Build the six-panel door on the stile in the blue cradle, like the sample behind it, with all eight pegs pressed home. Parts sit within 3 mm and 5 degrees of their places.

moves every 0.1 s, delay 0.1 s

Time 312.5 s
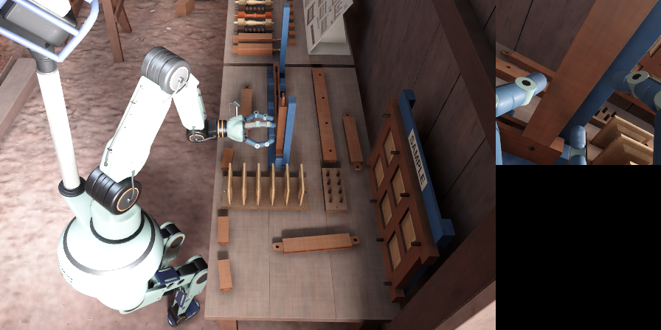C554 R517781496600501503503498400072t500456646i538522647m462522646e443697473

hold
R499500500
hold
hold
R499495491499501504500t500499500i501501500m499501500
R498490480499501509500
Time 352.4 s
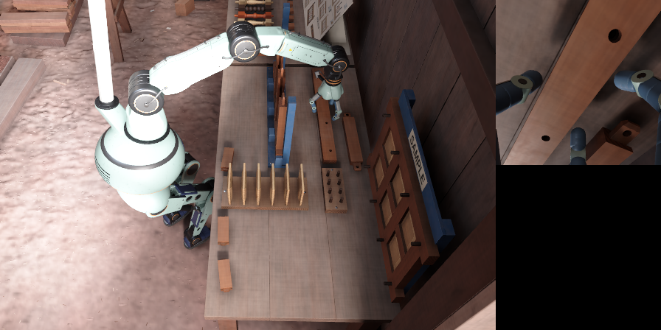C554 R576816550500600499600500501080t500452647i541524646m458524646e494725539

hold
Rt500511500i490494500m510495500
Rt500508499i490494499m510494499
Rt500504500i497498500m503498500
R500500500t500499500i496498500m504498500
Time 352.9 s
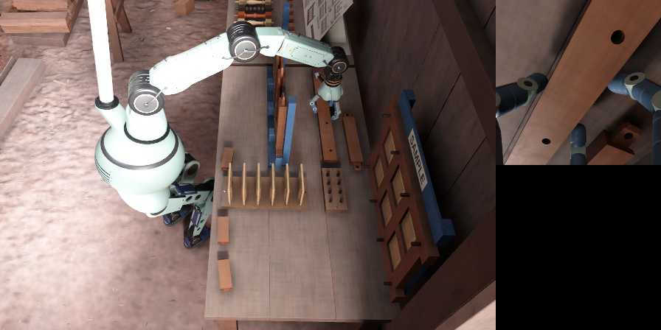C554 R576817550500600499600500501065t500458646i534520646m466520646e494725539

Rt500514497i485491496m515491496
Rt500527492i470482487m530482487
Rt500535486i463478479m537478479
R500500500t500530489i477481487m523481487
Rt500533488i482482488m519482488
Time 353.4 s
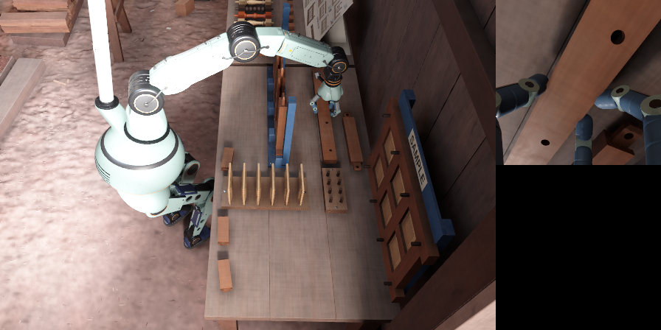C554 R576817550500600499600500501038t500459646i512516640m488516640e494725539

Rt500534487i488483491m512483491
hold
Rm512482490
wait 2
R500487500
R499473500
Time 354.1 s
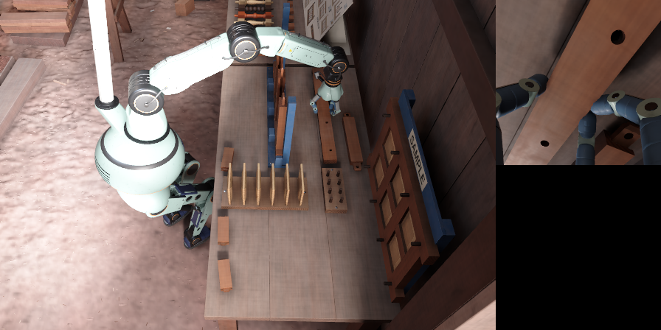C554 R576816550500600499600500501036t500459646i509517639m491516639e494725539

R494458499
R488449498499500500500
R484446497498500500500
R481447496498501501500
R479448494498500501500
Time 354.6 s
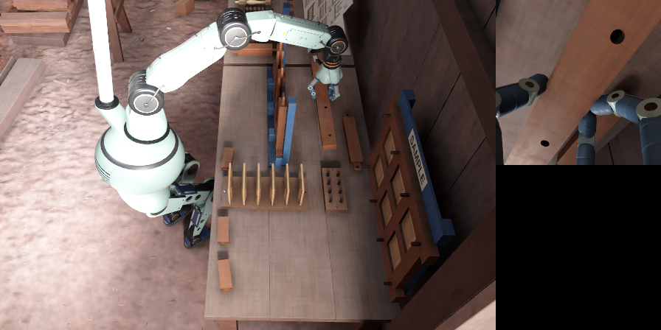C554 R570792549500600498600500501036t500459646i509516639m491516639e487712538

R478450492498499501500
R478449491498499501500
R479450490499498501500
R479450488500497501500
R479450487500496500500
